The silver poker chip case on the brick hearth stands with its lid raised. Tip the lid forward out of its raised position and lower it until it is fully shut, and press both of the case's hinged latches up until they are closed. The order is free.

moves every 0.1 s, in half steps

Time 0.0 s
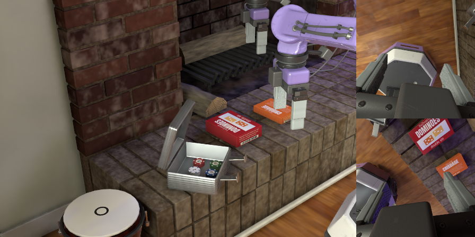C528 R552646637500600500480500598094e594553575 L555643514500600500480500598094e597577443

hold
R496502497501498502500
R491504491504494503500
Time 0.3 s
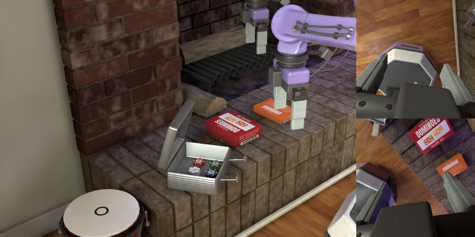C528 R552646636500600500480500598094e594553575 L555643514500600500480500598094e597577443

R476512479508488507500
R460518467513480511500
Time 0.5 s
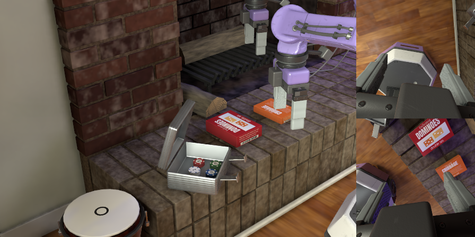C528 R550646635499600502478498597094e594553574 L555643514500600500480500598094e597577443

R447528453516472514500
R436532445520466517500
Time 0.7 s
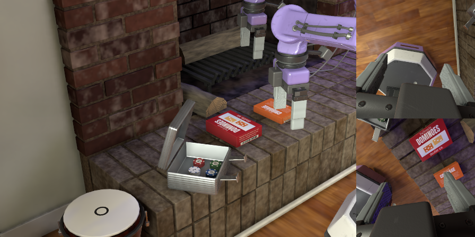C528 R546648632495600505471493596094e595554571 L555643514500600500480500598094e597577443

R430536439522464520500
R427536437523464522500
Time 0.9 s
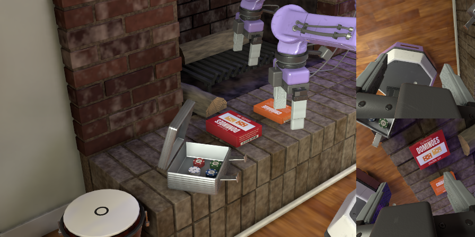C528 R541651628489599511463486592094e595555567 L555643514500600500480500598094e597577443

R427536437523462522500e510500484
R425536437523462522500e506496499
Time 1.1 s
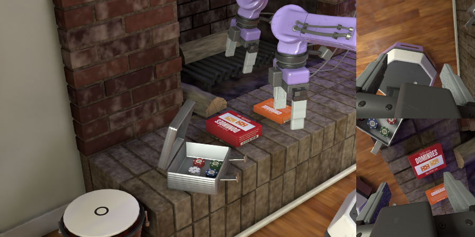C528 R535654623482597515455478586094e595555565 L555643514500600500480500598094e597577443

R425538437523462522500e500498504
R424538436523462522500
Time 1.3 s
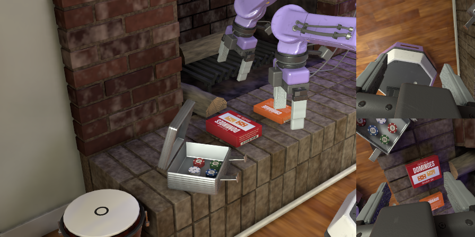C528 R529657618475595519447470580094e596555565 L555643514500600500480500598094e597577443

R424538436523462522500
R424538436523462522500
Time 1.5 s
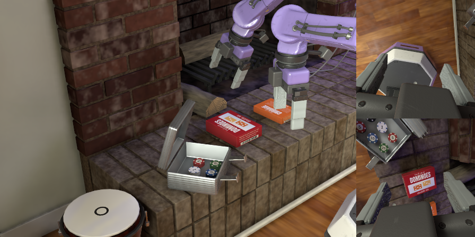C528 R523660613467592522441462572094e595556564 L555643514500600500480500598094e597577443

R423540438523462522500
R423542438522462520500
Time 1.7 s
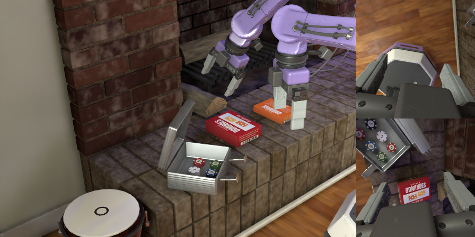C528 R517663608460588524437454563094e593557564 L555643514500600500480500598094e597577443

R424544440522462520500
R422546441523460522500
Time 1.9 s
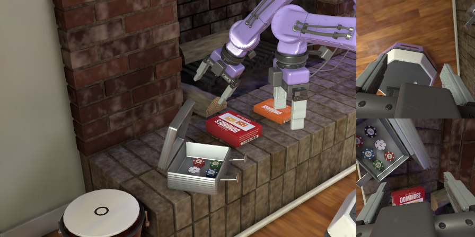C528 R511667603453584525434447553094e589559565 L555643514500600500480500598094e597577443

R427548445522462520500
R431550453520464521500
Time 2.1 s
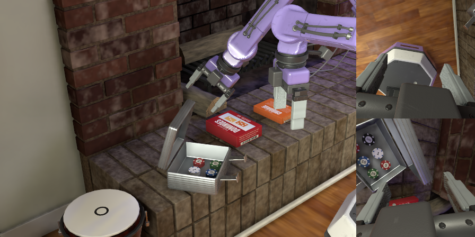C528 R505671598445580525432440542094e585561567 L555643514500600500480500598094e597577443

R440546461518470518500
R450544474515474515500
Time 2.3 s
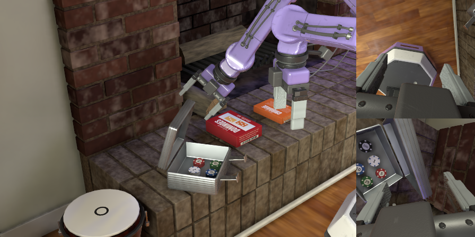C528 R500675595439576524431435532094e581565569 L555643514500600500480500598094e597577443

R464534483511480512500
R476526492509486509500
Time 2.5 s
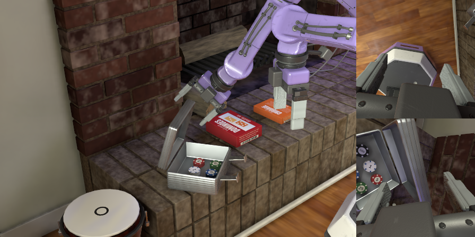C528 R496678593435573522432431525094e577568571 L555643514500600500480500598094e597577443

R487516497
R494508501
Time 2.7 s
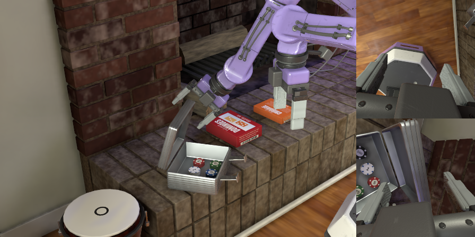C528 R495679593433571522433430522094e576569571 L555643514500600500480500598094e597577443

R498504501500498500500e495502516
hold
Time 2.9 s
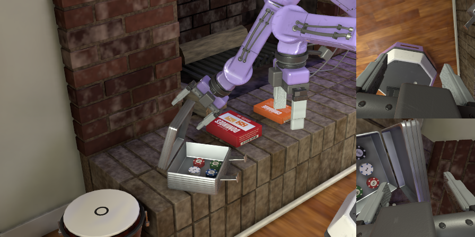C528 R495680593433571522433429521094e575570572 L555643514500600500480500598094e597577443

R500500500
hold
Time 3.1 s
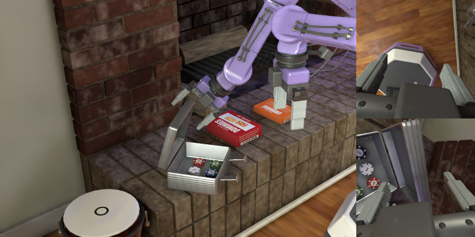C528 R495680593433571521432430522094e575569573 L555643514500600500480500598094e597577443

hold
R496512502
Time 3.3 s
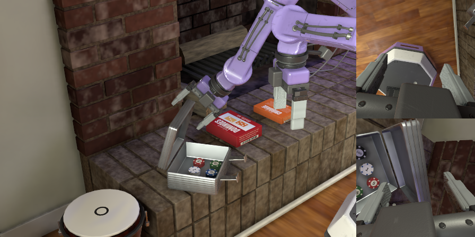C528 R495680593433571521432430522094e575569573 L555643514500600500480500598094e597577443

R493524504
R493544504
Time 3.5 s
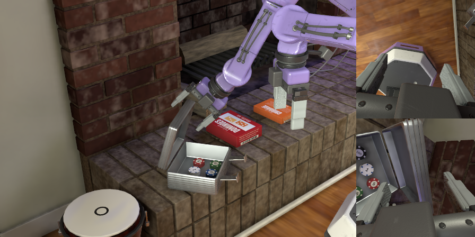C528 R494682593433571521432430522094e574570574 L555643514500600500480500598094e597577443

R500554500
R528552490
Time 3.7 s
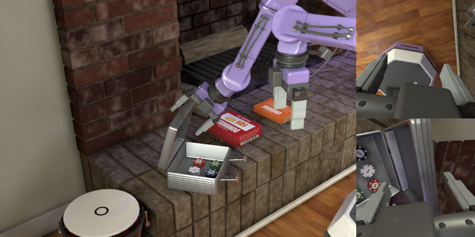C528 R494687593433571521432430522094e572573574 L555643514500600500480500598094e597577443

R560544480
R581538474
